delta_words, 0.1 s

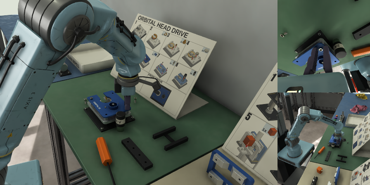R -12 472 691, 1 100 0, 14 0 -99, 16. Base. Camera 542, 3 52 85, 100 -5 0

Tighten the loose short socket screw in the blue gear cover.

R left 1 down 1 away 2 ccw 2 close 16 B500500500
